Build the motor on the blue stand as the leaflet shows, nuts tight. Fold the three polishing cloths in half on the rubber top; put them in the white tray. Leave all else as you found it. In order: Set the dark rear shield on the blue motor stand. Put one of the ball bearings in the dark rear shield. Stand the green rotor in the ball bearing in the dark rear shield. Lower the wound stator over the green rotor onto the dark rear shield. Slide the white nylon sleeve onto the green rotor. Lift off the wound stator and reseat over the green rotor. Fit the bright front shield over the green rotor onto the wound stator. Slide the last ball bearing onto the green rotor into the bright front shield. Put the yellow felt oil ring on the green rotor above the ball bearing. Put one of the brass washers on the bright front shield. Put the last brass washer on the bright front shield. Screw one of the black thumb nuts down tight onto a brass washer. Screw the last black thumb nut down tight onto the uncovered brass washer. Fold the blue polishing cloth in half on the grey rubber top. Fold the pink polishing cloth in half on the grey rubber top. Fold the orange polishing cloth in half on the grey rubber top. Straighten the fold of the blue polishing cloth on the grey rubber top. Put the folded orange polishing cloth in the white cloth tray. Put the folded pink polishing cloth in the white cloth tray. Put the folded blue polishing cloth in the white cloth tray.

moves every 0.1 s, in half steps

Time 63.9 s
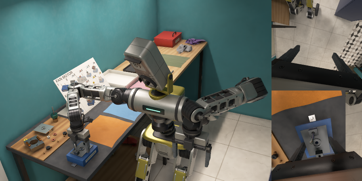C528 R410732520500600500588500453078e397680591 L537680435500600500588500453110e601627469

hold
hold
R500502498
R500504498
R500506500
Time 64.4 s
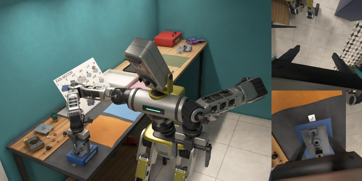C528 R410733520500600500588500453078e397681591 L537680435500600500588500453110e601627469

hold
R500502500
R500502500
hold
hold
hold
R500502500500500500500
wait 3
R502500502
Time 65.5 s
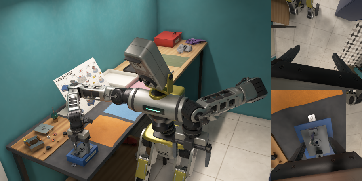C528 R410733520500600500588500453078e397680591 L537680435500600500588500453110e601627469

hold
hold
hold
R500500500500500500510
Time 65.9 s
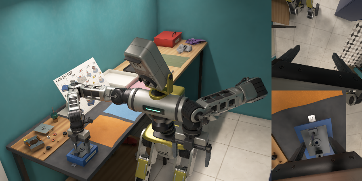C528 R410733520500600500588500453078e397680591 L537680435500600500588500453110e601627469

hold
hold
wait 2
R500496498
R500494498
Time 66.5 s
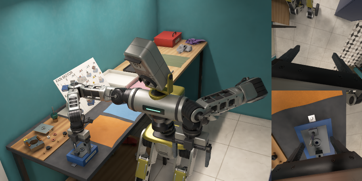C528 R410733520500600500588500453088e397680591 L537680435500600500588500453110e601627469

R500496500
hold
hold
hold
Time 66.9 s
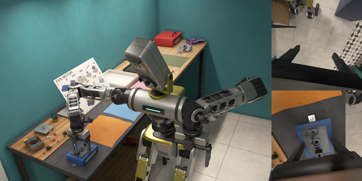C528 R410732520500600500588500453088e397680591 L537680435500600500588500453110e601627469

R500490500 L500490500
R500474500e500478500 L500474500e498480502
R500458500e500460500 L500458500e498462502
R500450500e500456500 L500448500e498454502
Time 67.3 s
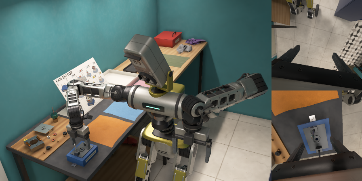C528 R410726520500600500588500453088e397676591 L537673435500600500588500453110e601623470

R500456500e500460500 L500454500e500458500
R500460500e500460500 L500460500e500460500
R500462500e500460500 L500464500e500460500
R500466500e500460500 L500468500e500462498
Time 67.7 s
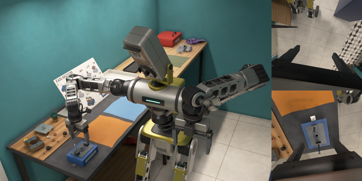C528 R410717520500600500588500453088e397667591 L537665435500600500588500453110e601614470

R500480500e500468500 L500480500e502472496
hold
hold
hold
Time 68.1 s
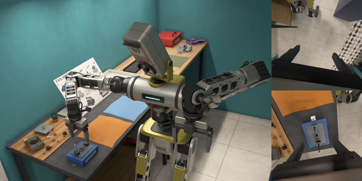C528 R410715520500600500588500453088e397663591 L537663435500600500588500453110e601610469

hold
hold
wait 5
R490498505500504500496
R477496514500508500492
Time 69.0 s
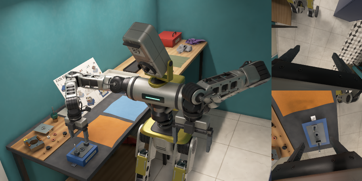C528 R410715520500600500588500452084e397662592 L537663435500600500588500453110e601610469

R464494523500512500492
R454492528500516500492
R441490535500520500492
R432492541500524500492
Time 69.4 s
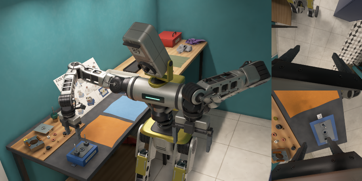C528 R400713527500600500581500442068e401649598 L537663435500600500588500453110e601610469

R430498544500530500492
R434506543500532500492
R440512541500532500492
R444514542500532500492
